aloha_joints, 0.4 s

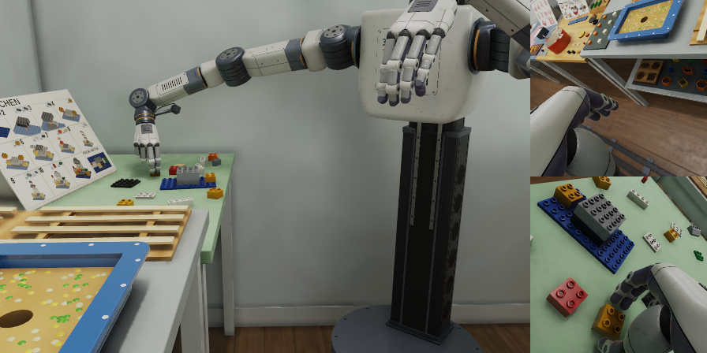R joints 54 77 -86 29 149 -83 -117, 365 -707 786, 0 0 -100, 57 82 0, 41, tips 15 18 124, 24 74 125, 7 75 125, -10 40 66, -22 39 59. L joints 75 38 -45 104 54 -104 45, 592 199 1085, 0 0 -100, -100 0 0, 96, tips 15 12 123, 21 -106 124, 4 -106 125, -13 -107 122, -28 -104 102. Torso joints 646. Base. Camera 1261 486 1150, -74 -61 -26, -63 77 -1
[1.309, 0.668, -0.786, 1.812, 0.934, -1.808, 0.786, 1.00, 0.015, 0.012, 0.123, 0.021, -0.106, 0.124, 0.004, -0.106, 0.125, -0.013, -0.107, 0.122, -0.028, -0.104, 0.102, 0.945, 1.339, -1.496, 0.506, 2.602, -1.452, -2.034, 0.43, 0.015, 0.018, 0.124, 0.024, 0.074, 0.125, 0.007, 0.075, 0.125, -0.010, 0.040, 0.066, -0.022, 0.039, 0.059, 0.646, 0.000, 0.000, 0.000]

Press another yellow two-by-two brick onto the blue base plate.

[1.309, 0.669, -0.786, 1.813, 0.934, -1.808, 0.786, 1.00, 0.015, 0.012, 0.123, 0.021, -0.106, 0.124, 0.004, -0.106, 0.125, -0.013, -0.107, 0.122, -0.028, -0.104, 0.102, 0.929, 1.323, -1.492, 0.482, 2.611, -1.454, -2.048, 0.29, 0.015, 0.025, 0.124, 0.024, 0.067, 0.125, 0.007, 0.066, 0.125, -0.010, 0.041, 0.065, -0.021, 0.039, 0.059, 0.646, 0.000, 0.000, 0.000]
